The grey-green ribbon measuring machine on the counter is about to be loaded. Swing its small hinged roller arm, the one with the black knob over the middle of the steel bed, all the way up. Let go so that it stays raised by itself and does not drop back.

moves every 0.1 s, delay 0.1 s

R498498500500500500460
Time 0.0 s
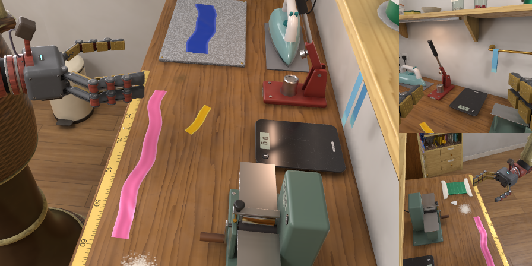C544 R472596397592510538538495408132e389487390

R501501496500501501460
R506505491500503503460
R515513481499505507500
R523520472499508512460
R527524466499511514460
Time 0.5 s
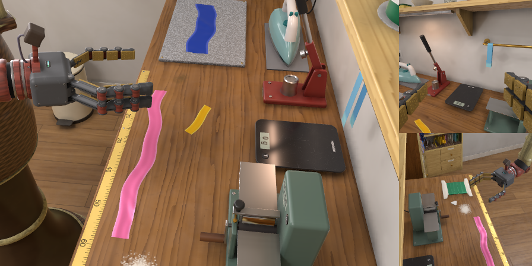C544 R478601390593519532533498406114e391488390

R528526464499512515460
R528526464498512514460
R528526464498512514460
R527525464498513514460
R527525463499514515467
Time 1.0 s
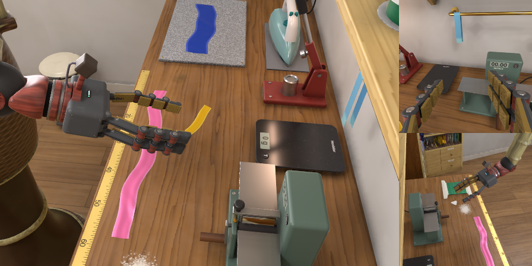C544 R492614374591539515516501401073e397489390

R527525463499514514500
R528525464499514514500
R523521470499512512500
R515514479499509508500
R506506489499505504500
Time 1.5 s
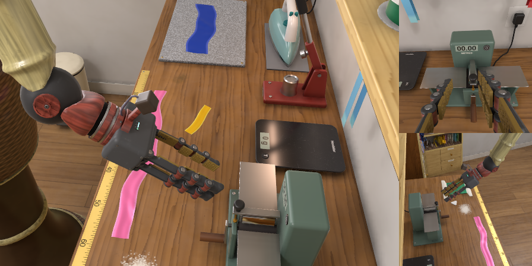C544 R507627356580560495494501400045e408494390

R500501497
hold
hold
hold
hold
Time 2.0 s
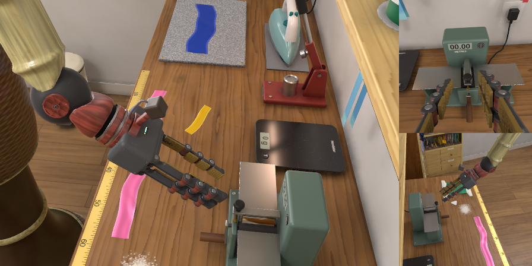C544 R508628355579561494492500400044e408495391

hold
R498497500
R497496500
hold
hold
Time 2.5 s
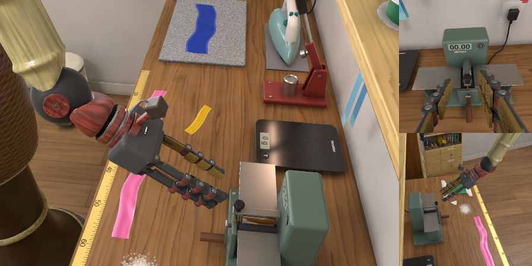C544 R508628355579561494492500400044e408495391

hold
R499499500500500500495
R502503500
R506508499500500500491
R512515498
R517518497500500500489
